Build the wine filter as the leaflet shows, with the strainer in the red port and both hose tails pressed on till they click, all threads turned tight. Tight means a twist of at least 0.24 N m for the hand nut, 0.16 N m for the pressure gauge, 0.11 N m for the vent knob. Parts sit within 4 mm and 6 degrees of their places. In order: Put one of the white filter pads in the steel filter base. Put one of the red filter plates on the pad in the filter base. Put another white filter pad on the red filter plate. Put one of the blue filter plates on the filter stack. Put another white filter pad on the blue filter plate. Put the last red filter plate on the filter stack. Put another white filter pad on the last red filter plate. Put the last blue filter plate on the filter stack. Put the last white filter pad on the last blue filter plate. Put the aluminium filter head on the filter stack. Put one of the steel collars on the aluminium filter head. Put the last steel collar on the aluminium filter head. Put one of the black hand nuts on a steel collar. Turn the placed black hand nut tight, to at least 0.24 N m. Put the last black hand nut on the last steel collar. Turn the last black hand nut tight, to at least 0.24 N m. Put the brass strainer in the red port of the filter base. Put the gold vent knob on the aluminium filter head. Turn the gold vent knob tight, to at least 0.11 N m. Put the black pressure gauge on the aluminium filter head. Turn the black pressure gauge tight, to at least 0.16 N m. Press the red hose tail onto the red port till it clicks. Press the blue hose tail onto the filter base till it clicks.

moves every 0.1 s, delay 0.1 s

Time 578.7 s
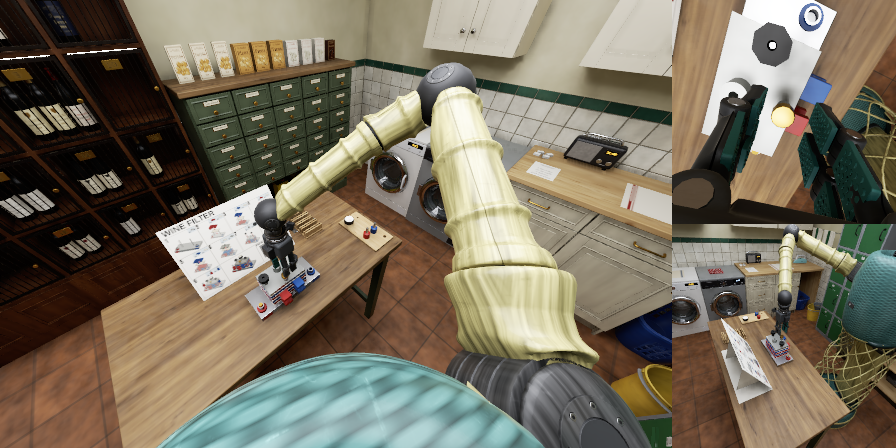C545 R461659362500600500579500439041e560535378

R519498530500460500504
R520500531500458499500
R520501531501457500500
R520500532501457500500
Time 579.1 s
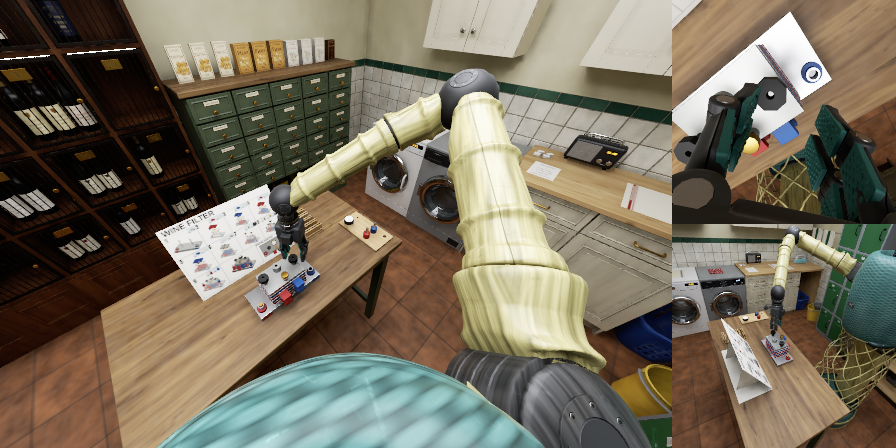C545 R469657374500600499600500492052e572538378

R520500532500457500500
R520499532500457500506e524512498
R520500531501457500500e523512498
R520500531501457500500e520509497
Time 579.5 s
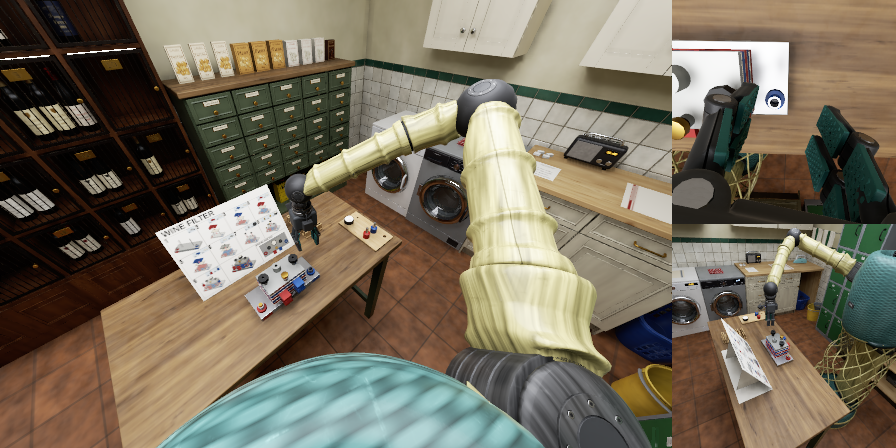C545 R477657388500600499585500553058e582543377

R520500531501457500500e518510497
R520500532501457499500
R520500532500457499500
R520500531500457500504
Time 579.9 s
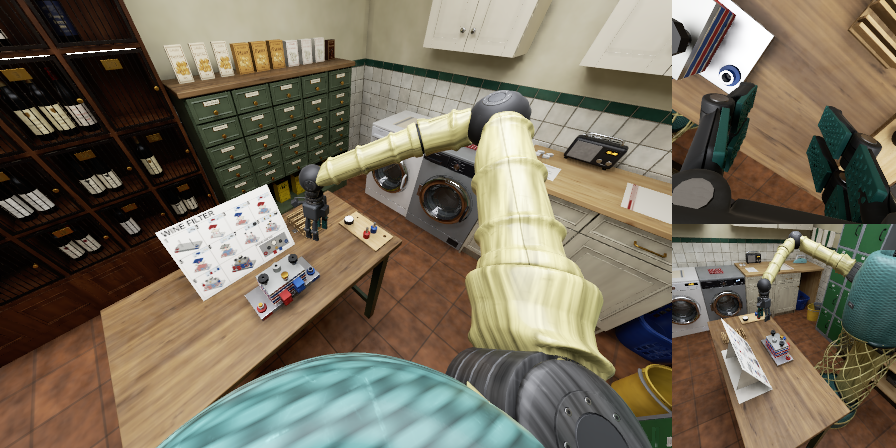C545 R486657401501600500536500593058e591547376

R520500531500458500500
R520500531501458500500
R520501532501457500500
R520504532501457500500
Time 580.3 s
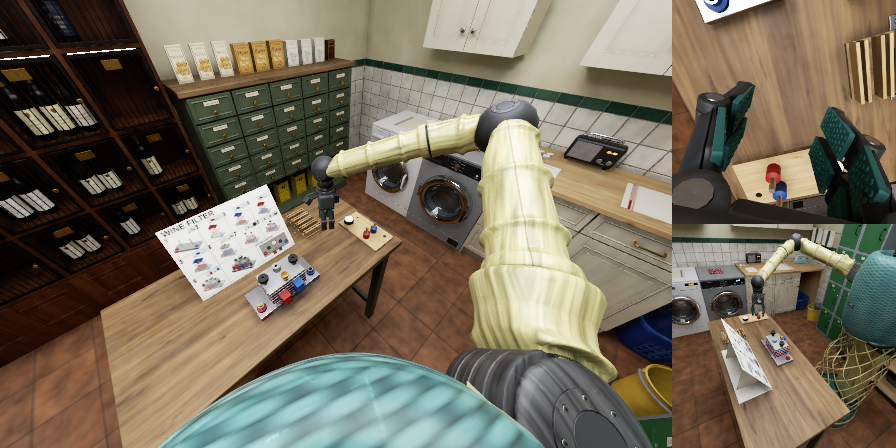C545 R495657415501600500474501597062e596551374

R520510531500457500500
R520515531500457500500
R520520532501457500500
R520524531501457500500
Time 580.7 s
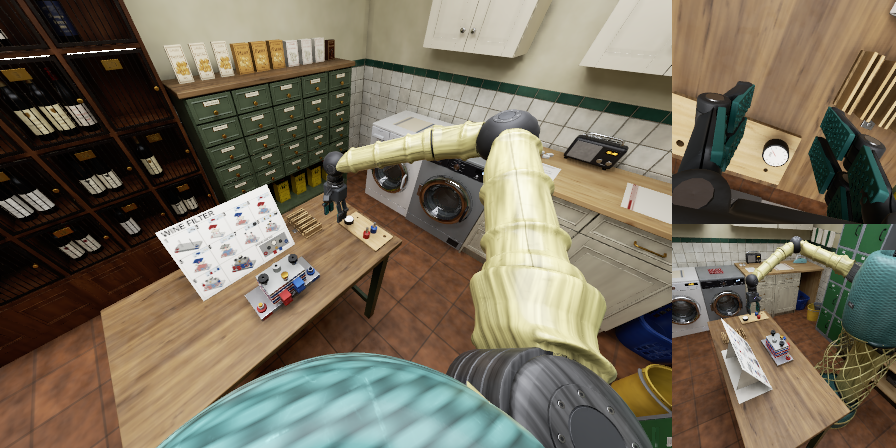C545 R504661429500600499421501562062e599556374

R520525531501458500500
R519525530501459500500
R518525529501460500500
R516523527501463500500
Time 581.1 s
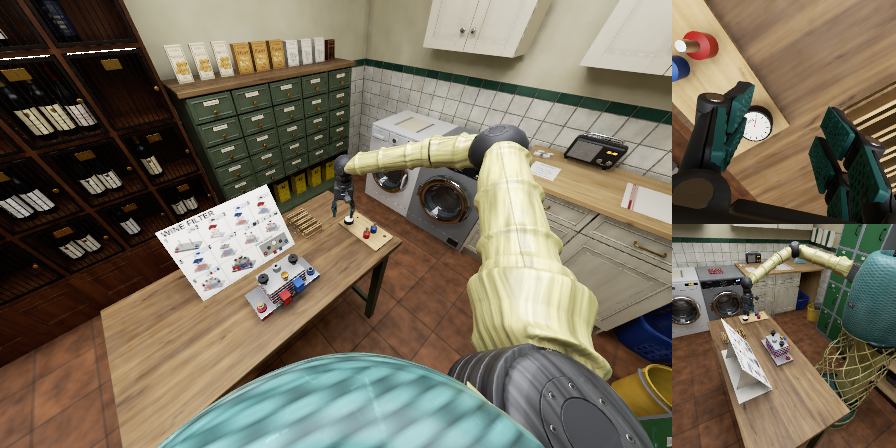C545 R513672442500600499400500504062e599565376

R513518522501469500500
R510513515501478500500
R506508509501486500500
R502503505501493500500
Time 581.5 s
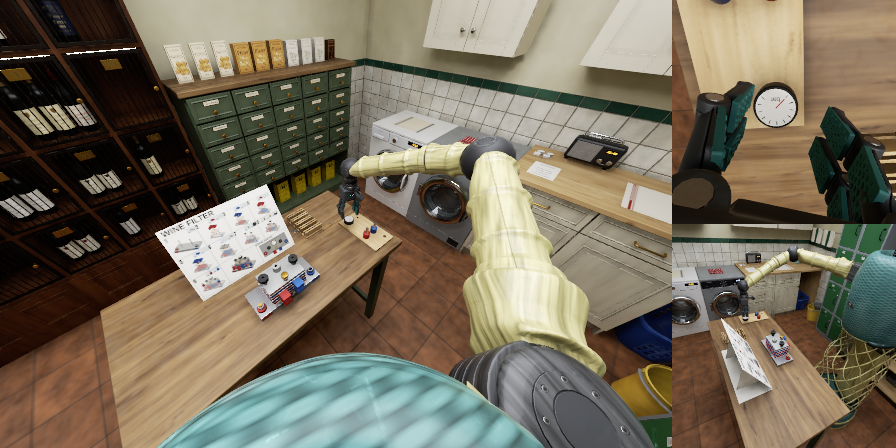C545 R519680452500600499409500459062e597571377

R500501501
hold
hold
hold
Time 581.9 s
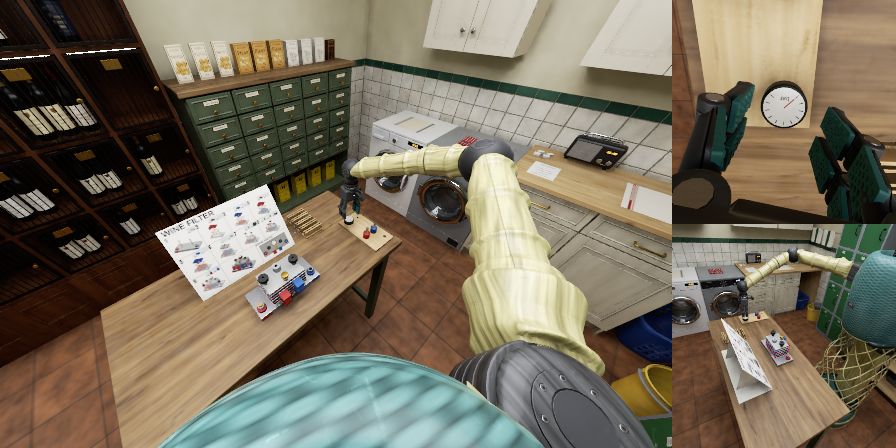C545 R520681453500600500411500454062e596572377

hold
hold
R499499499
hold
R499499499
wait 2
R499503500
R500507500
R500514499
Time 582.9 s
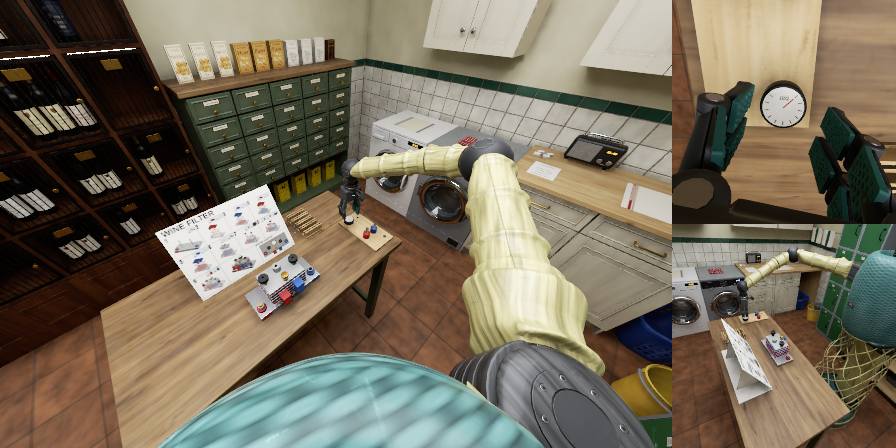C545 R519682453500600500411500454062e596572377

R500519499
R500520500
R500516500
R499510499
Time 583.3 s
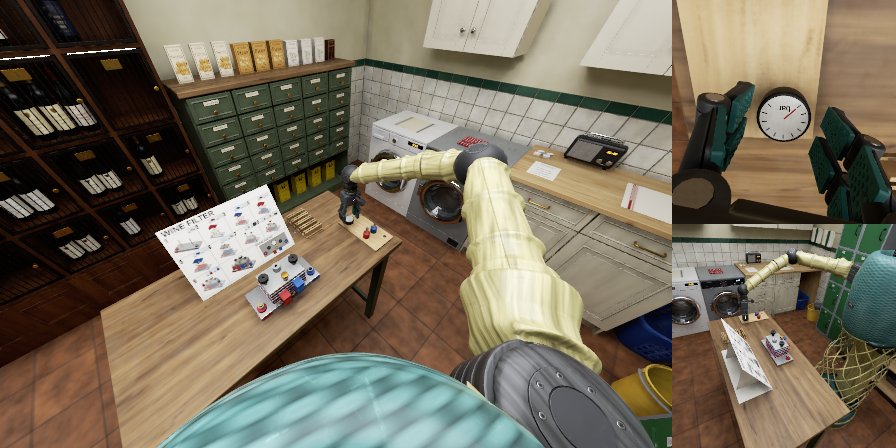C545 R520689453500600500411500454062e595576378

R499504499
hold
R500500500
R500500500500499500478
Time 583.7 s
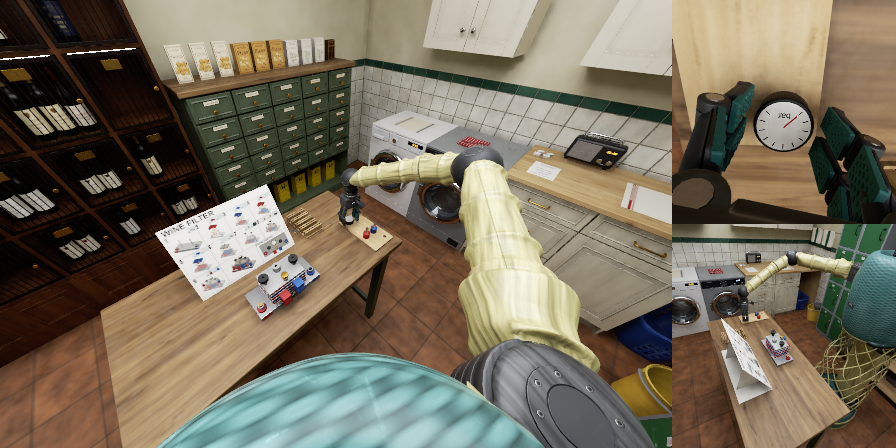C545 R520692453500600500411500454062e594578378

hold
hold
hold
hold
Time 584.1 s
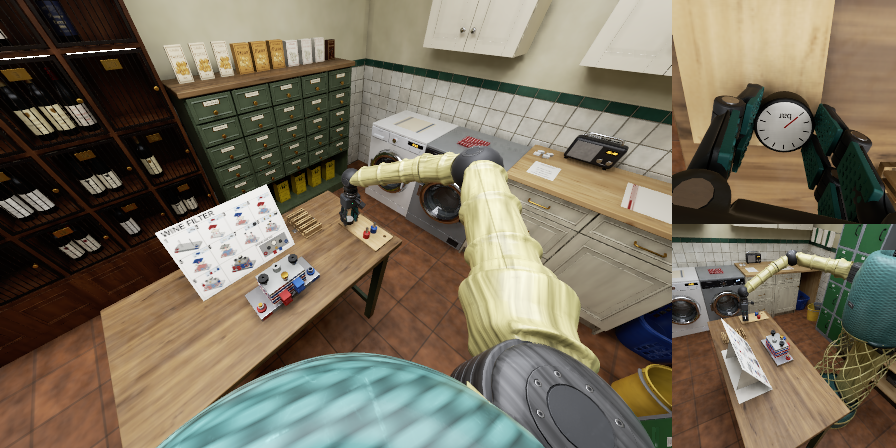C545 R520692453500600500412500453047e594578378

hold
R499496499
R499493499500500500490
R499486499
R498480498
